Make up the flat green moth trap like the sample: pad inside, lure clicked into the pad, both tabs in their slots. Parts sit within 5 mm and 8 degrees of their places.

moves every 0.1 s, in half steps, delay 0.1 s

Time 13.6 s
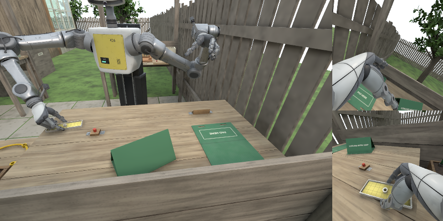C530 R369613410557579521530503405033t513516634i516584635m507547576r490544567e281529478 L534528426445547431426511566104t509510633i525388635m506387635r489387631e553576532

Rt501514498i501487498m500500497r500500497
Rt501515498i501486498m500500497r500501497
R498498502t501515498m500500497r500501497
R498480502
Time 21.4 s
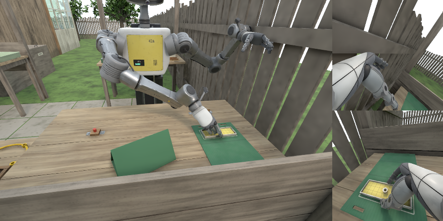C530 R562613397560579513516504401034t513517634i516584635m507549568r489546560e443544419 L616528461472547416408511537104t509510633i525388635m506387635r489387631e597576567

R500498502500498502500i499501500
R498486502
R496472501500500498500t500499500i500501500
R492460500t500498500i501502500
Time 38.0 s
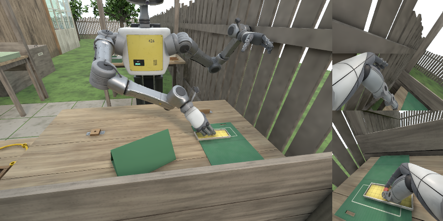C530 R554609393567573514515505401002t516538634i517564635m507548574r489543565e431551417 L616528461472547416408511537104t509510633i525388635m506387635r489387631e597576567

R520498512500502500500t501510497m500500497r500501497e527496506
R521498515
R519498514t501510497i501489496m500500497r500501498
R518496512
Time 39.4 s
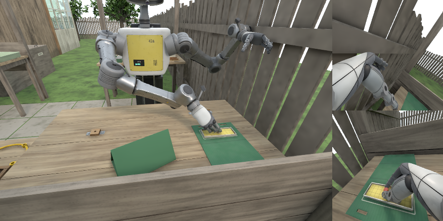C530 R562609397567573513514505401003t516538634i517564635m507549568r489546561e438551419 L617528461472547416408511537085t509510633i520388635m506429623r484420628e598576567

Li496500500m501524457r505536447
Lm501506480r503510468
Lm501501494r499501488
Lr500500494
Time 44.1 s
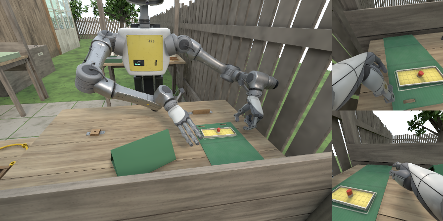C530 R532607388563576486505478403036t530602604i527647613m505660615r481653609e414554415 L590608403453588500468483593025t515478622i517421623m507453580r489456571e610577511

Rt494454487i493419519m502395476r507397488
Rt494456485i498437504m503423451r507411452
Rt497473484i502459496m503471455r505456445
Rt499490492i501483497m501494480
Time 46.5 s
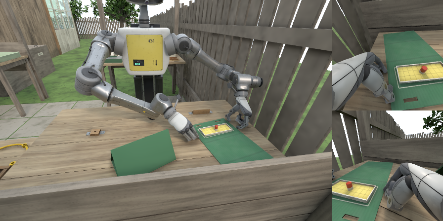C530 R535615389565576501528477407000t522548587i519552634m507547580r489544571e412557416 L586615417456589487444484582025t515478622i517419624m507453580r489456571e608580531

R510506508502474500500e500494498 L477506550503478503500
R510506508502478500500 L479506542504482501500
R509506508502484500500 L483504531504486501500
R507504508500490500500 L487504522502490502500
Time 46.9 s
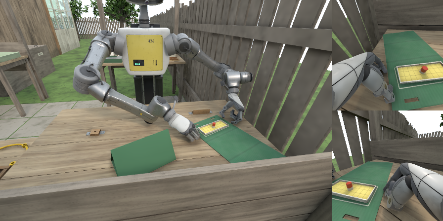C530 R537615390563576512544477413000t522548587i519552635m507547580r489544571e411556416 L583615426459589480432484572024t515478622i517421624m507453580r489456571e606581538

R499500504500494500500 L495498515
R494490499 L504488511
R504474493502498498500 L508472491502500500500
R519454486503498495500 L508456463i500499499
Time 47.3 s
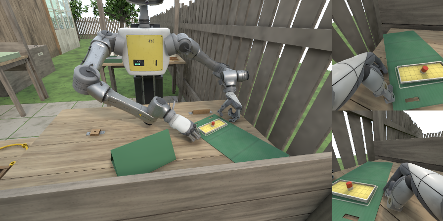C530 R537614390563576514546477414000t522548587i518552635m507547580r489544571e411555415 L583614427458588480431483570024t515478622i517422624m507453580r489456571e607580539

R550460476506498489500 L512462427e517496412
R577478464510496484500 L517480395e508508387
R584494463510496482500 L518492379e500510375
R573496467508496483500 L519494375e493506374
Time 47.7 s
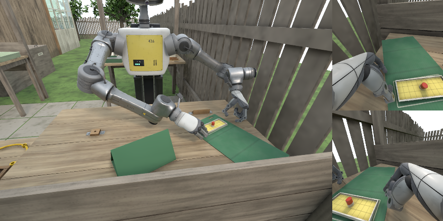C530 R551608383569569520546478414000t522548587i519552635m507547580r489544571e422559418 L587609407458589481431482570025t515478622i517421623m507453580r489456571e609580519

R549494480505498487500 L516492377e486506376
R531494488 L516492377e479502379
R515496495501500496500 L516492377e473498380
R507498497501500496500 L519492375e467492380
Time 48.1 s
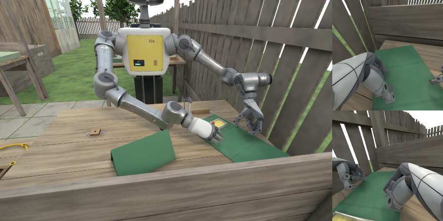C530 R559607379573565523546478414000t522548587i519552635m507547580r489544571e431565422 L590608385457588481431482570025t515478622i517421623m507453580r489456571e605580494

L516496379e462488381
L516494381e457482384
L515494393e457478395
L511494410e460474412
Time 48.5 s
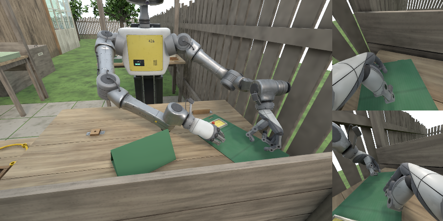C530 R560607379574563523546478414000t522548587i519552635m507547580r489544571e431566422 L594607357457588481431481570025t515478622i517421623m507453580r489456571e598576471

L508496436e467478434
L505498460
L502500480
L502498492
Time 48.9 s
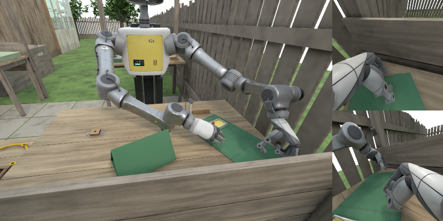C530 R560607379574563523546478414000t522548587i519552635m507547580r489544571e431566422 L596607347458588481431482570025t515478622i517421623m507453580r489456571e593572462

hold
hold
hold
R498512500 L498510500
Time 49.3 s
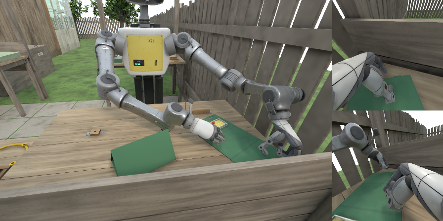C530 R560607379574563523546478414000t522548587i519552635m507547580r489544571e431566422 L596607347458589480431483570025t515478622i517421623m507453580r489456571e593572461

R497528497 L498524498
R497534497 L497532497498502500500
R498530500 L496528499
R498526502 L498522502
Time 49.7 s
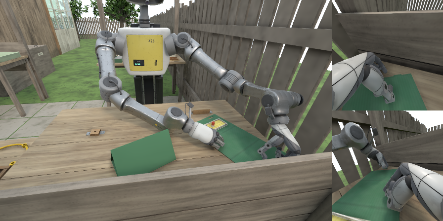C530 R560614378574563523546478414000t522548587i519552635m507547580r489544571e433571426 L596613346458588480431483571025t515478622i517421623m507453580r489456571e592574461

R498524502 L498514502
R497524503 L498510502
R497530503500502502500 L497512503
R500530502 L497510505
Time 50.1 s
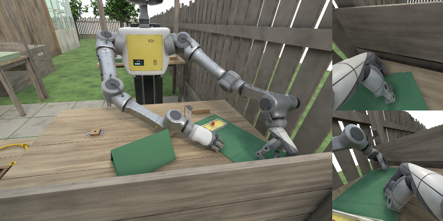C530 R559615378575563523546477414000t522548587i519553635m507547580r489544571e434574428 L595615346458588480431484571025t515478622i517421623m507453580r489456571e591575461

L494506509
L494502509
Ri499499500 L494502507
L497500505
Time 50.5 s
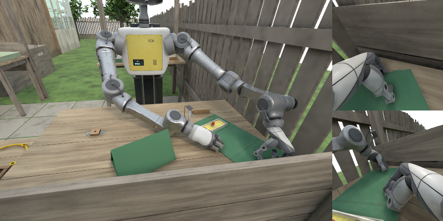C530 R559615378575562522545476414000t522548587i519552635m507547580r489544571e435575428 L594615348458588479431484571026t515478622i517419624m507453580r489456571e592576463

L497498503
L500496502
Ri498501500 L500494502i500504499
L500494500i500505499
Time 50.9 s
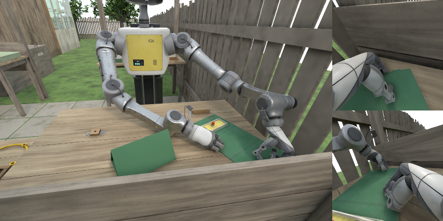C530 R560615378575562523545476414000t522547587i519551634m507547580r489544571e435575428 L594615348458588480431484571026t515478622i517418624m507453580r489456571e592576463

Ri498502501 Li500506499
Ri499501500 Li500506499
Ri498502501 L498498502i500506499
Li500507499
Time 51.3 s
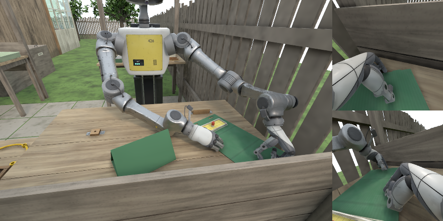C530 R560614378575562522545476414000t522547587i519552634m507547580r489544571e435575428 L594614348458588480431484571026t515478622i516418624m507453580r489456571e592575463

Ri498502501
Ri499501500 Li501508498
Ri499500500 L498498502
Ri498502501 L495492503i501509497e497504497
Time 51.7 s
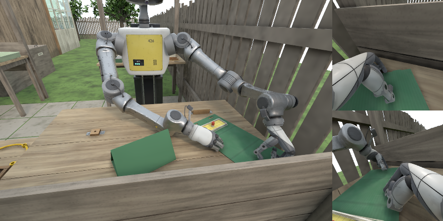C530 R560615378575562522545476414000t522547587i519550634m507547580r489544571e435575428 L594614348458588480431484571026t515478622i516418624m507453580r489456571e592575463

Ri498501500 L495482505
Ri498503501 L495476505i501510497
L495474505
L492472507498500500500i501511497
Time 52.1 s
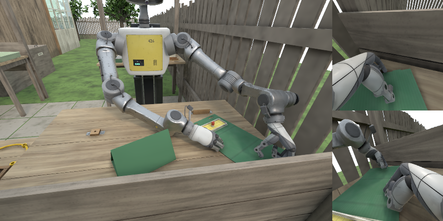C530 R560614378575562523545476414000t522547587i519551634m507547580r489544571e435575428 L594610349458588479431484571026t515478622i516418624m507453580r489456571e593575464

L492468510497500497500i501512496
Ri498503501 L489464514495500495500
L486462517493500494500i502513496
L480460524489500494500e514508528
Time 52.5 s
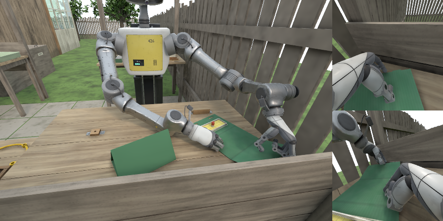C530 R560614378575562523545476414000t522547587i519551634m507547580r489544571e435575428 L593603350461589475431490571026t515478622i516418624m507453580r489456571e596574467

Ri498504501 L477458530487500493500i502513496e515512534
L474460537489500494500e517510536
L468460542491500494500i501513496
Ri498505501 L463464547
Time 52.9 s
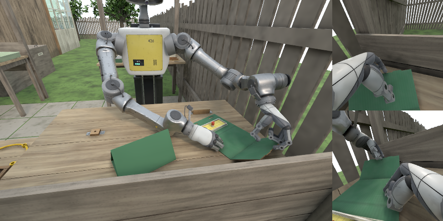C530 R560615378575562523546476414000t522547587i519551634m507547580r489544571e435575428 L588592358467588466430501572024t515478622i517422622m507453580r489456571e600575474

L462470551500500500500i501511498
Ri497506502 L459478557
L457484558i500506501e512506531
L454492560i499502502e509512533
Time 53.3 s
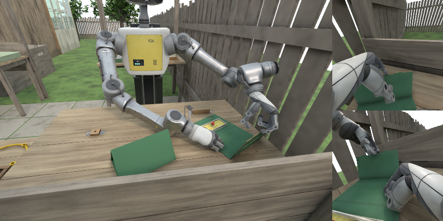C530 R560615379575562523546476414000t522547587i519551634m507547580r489544571e435575428 L581587368467588466430502571020t515478622i518430620m507453580r489456571e604575481

L457500558i499498502e507512532
L462504553i499492502e507510532
L469504547i499492501e506506528
L488484526i499494501e509494514
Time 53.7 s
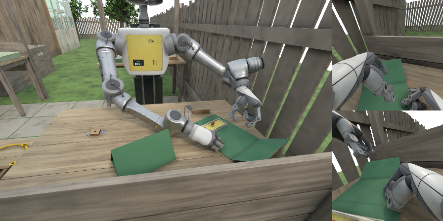C530 R560615379575562523546476414000t522547587i519552634m507547580r489544571e435575428 L574587379467588466430501571023t515478622i517424623m507453580r489456571e605577488

R498526500 L517462508497500503500e511484506
R498510500 L561464493492498507500e513488517
R495490503 L599482487488496510500i500499500e513498536
R475476521i498504501 L618494485485494513500e510504539
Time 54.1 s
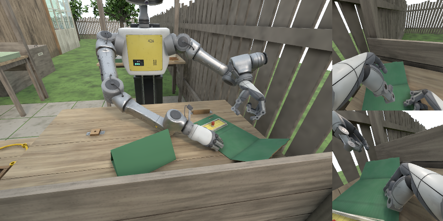C530 R559614378574563522546477414000t522547587i518553635m507547580r489544571e434573427 L584582378464585462429501570024t515478622i517421624m507453580r489456571e608575492

R449468546i499502500 L619492487483492513500e505506534
R425470564i500498499 L617488490481492512500e501508523
R418482568i500498499 L619490491481492512500e497508512
R430498560 L623496488481492512500e494510499
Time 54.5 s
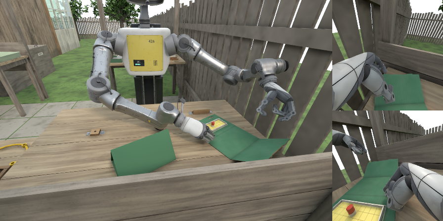C530 R545609390574564521545477414000t522547587i519549634m507547580r489544571e415569421 L612579374457575450425502567025t515478622i517421624m507453580r489456571e609576497

R444512549i500502501 L622504485483492511500e490510488
R467526530i500502501 L605526486484492509500e484518480
R485532511 L583550487486492507500e478526479
R497532503 L545574491e473538484
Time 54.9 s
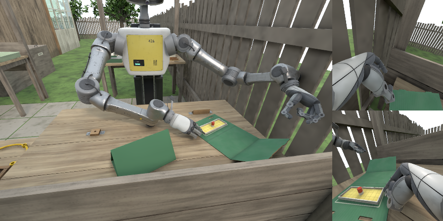C530 R540614395574564522545478414000t522547587i519551634m507547580r489544571e407573423 L631584371455567442423503564025t515478622i517421624m507453580r489456571e606579495

R499526504 L511588494
R497522503 L493588496498498500500
Ri499501500 L493578496
L495558497
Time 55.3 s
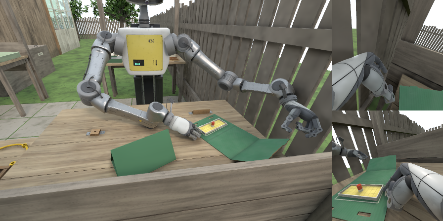C530 R540615395574563522545477414000t522547587i519552635m507547580r489544571e407576424 L632600370455566440422504563025t515478622i517421624m507453580r489456571e601586494

L497538497
L497518497
Ri499502501
Ri498502501 L500500500
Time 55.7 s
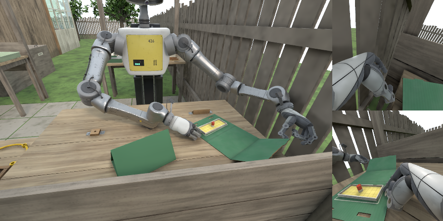C530 R540615395575563522545477414000t522547587i519552634m507547580r489544571e407576424 L632606370455566440422504562025t515478622i517421624m507453580r489456571e599588494

Ri498501500
Ri499500500
Ri499501500
hold
hold
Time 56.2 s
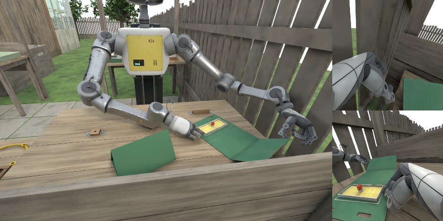C530 R540615395575563522546477414000t522547587i519550634m507547580r489544571e407576424 L632606370455566440422504562025t515478622i517421624m507453580r489456571e600588494

Ri499501500
L498500498
hold
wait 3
Le510488502
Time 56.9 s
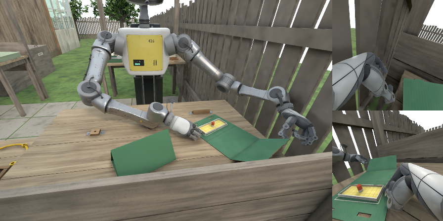C530 R540615395575563522546477414000t522547587i519550634m507547580r489544571e407576424 L632606369455566440422504562025t515478622i517421624m507453580r489456571e599588494

Ri498502501 Le523474509
L500498502e530464513
Le528464512
Ri498504501
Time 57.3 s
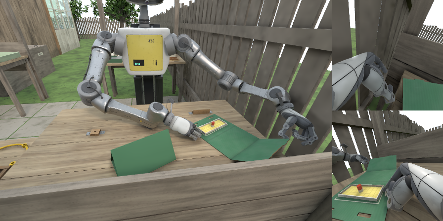C530 R540615395575563522546477414000t522547587i519551634m507547580r489544571e407576424 L632606370455566440422504562025t515478622i517421624m507453580r489456571e605582497

Ri498504501
hold
Ri498505501
hold
L498500500t500501500i500499500
Ri497506502 L500510490500500502500t499505501i499496501
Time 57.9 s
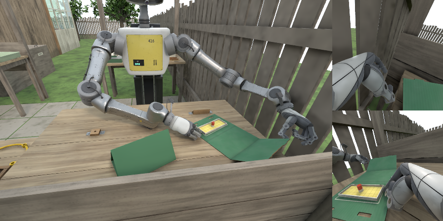C530 R540615396575563522546477414000t522547587i519551634m507547580r489544571e407576425 L632606370455566440422504562025t515478622i517421624m507453580r489456571e605581497

R498524502 L503522476497500503500t498508505i499492505
R498526500 L493528466497500503500t498509507i500491508
Ri498505501 L481526463497500503500t498508507i500492507
R498528500 L470518477
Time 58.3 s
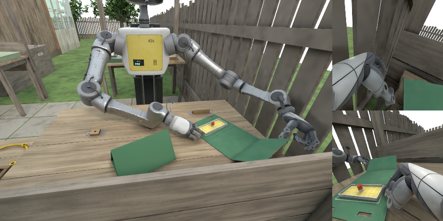C530 R540615396575563522546476414000t522547587i519552634m507547580r489544571e407577425 L631610365454564439422503563038t513486628i516411630m507453580r489456571e601584490

L466510497t499505502
Ri498505501 L466504517t500499500
L471498529t500499500
L474496533502502500500t500499499
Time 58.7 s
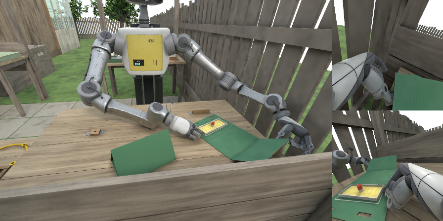C530 R540615395575563523546476414000t522547587i519551634m507547580r489544571e407577425 L625612365454564438422503562042t512489631i516409632m507453580r489456571e602585495

L474494533503502503500
Ri498506501 L475484531507504506500
L476474527512506509500
Ri497507501 L478460526514508511500t499503500
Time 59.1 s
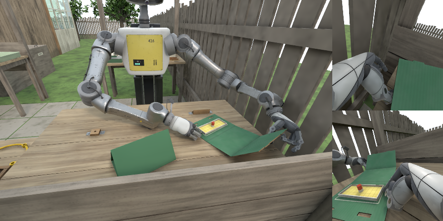C530 R540615395575563523546476414000t522547587i519550634m507547580r489544571e407577425 L619609372450565442423498564039t513486630i516409632m507453580r489456571e606582502

Ri497508502 L476454526516510512500t499505500
L473448529516510512500
Ri497509502 L473446531516510512500t499507500
Ri497510502 L470446536514510511500t499507500
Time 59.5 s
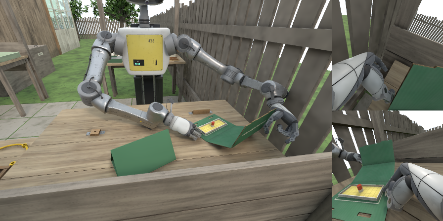C530 R540615396575562523546476414000t522547587i519551634m507547580r489544571e407577425 L614599378441566453428484568040t513487630i516409632m507453580r489456571e611574504

Ri496510502 L466448542514510511500t499507500
Ri496511502 L466450546514510513500
Ri496512502 L463452547514512513500
Ri496512502 L460458551514512513500e511478525
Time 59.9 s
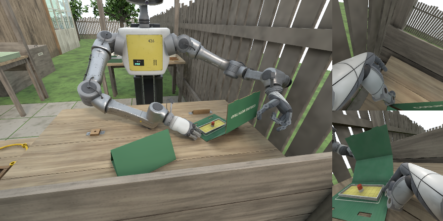C530 R540615396575562523546476414000t522547587i519552634m507547580r489544571e407577425 L608590387434565462434474570044t512491631i516409632m507453580r489456571e615567509

Ri496513502 L458466554512510511500t500502499
L457474556510510510500
Ri496514502 L458478554508510510500
L466484544506508510500t500502500
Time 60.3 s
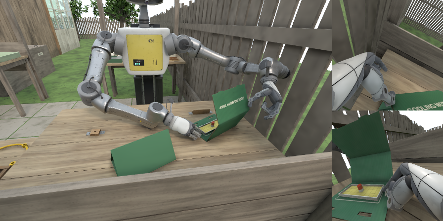C530 R540615396575562523546476414000t522547587i518552635m507547580r489544571e407577425 L599583398427562471441464572043t512490630i516409632m507453580r489456571e617563517

L477488530505506505500
L486494515503504503500t500501500
hold
Ri495515503 L498500500
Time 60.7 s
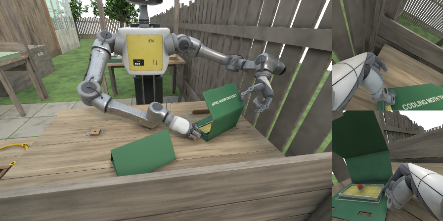C530 R540615396575562523546476414000t522547587i518552635m507547580r489544571e407577425 L595581404424561476444460573043t512490630i516409632m507453580r489456571e617562519

L498500500
Ri496514503
Ri496513502 Lt499503500
L500500500
L491492512495500497500
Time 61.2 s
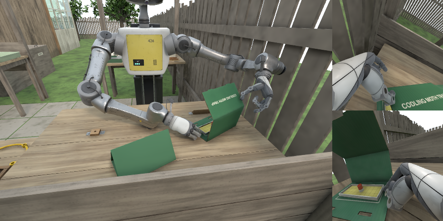C530 R540615396575562523546476414000t522547587i518553635m507547580r489544571e407577425 L595581404424560476444460573043t512490630i516409632m507453580r489456571e617562519

Ri496514502 L478480528486500491500
L468470542479500485500t499503500
L462466551475500482500
L460468553473500482500e484518574
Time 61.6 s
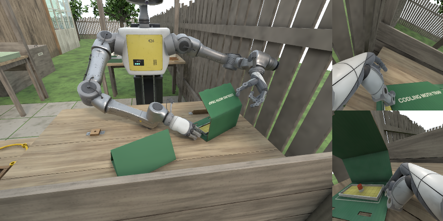C530 R540615396575562523546476414000t522547587i518553635m507547580r489544571e407577425 L588574413431564466441478577044t512491630i516409632m507453580r489456571e617562531

L461472549471500482500t499503499e478530573
L472494537470500479500e470546563
L480520524468500479500t499503499e461558559
L488540516468500479500e450570553
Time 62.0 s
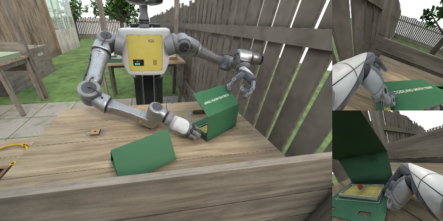C530 R540615396575562523546476414000t522547587i518553635m507547580r489544571e407577425 L584573419440565453439501579046t512493629i516409632m507453580r489456571e611569544

L492550510468500479500
L492548507473500482500
L495538503479500485500t500501500
L498526502486500491500
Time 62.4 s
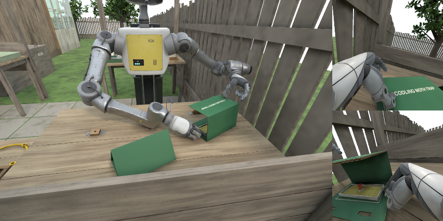C530 R540615396575563523546476414000t522547587i518553635m507547580r489544571e407577425 L583581421448562441440524577047t512494628i516409632m507453580r489456571e601581553

L498516498493500494500
hold
hold
L506510489510500508500
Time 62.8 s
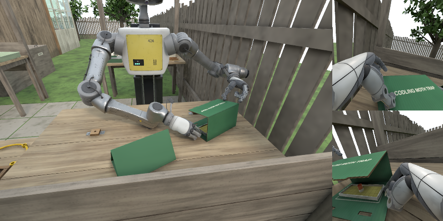C530 R540615396575563523546476414000t522547587i518553635m507547580r489544571e407577425 L582583421450561439441528576047t512494628i516409632m507453580r489456571e600583554

L514516481521500515500
L518520475530500521500
L515522477532500521500
L507526485532500521500
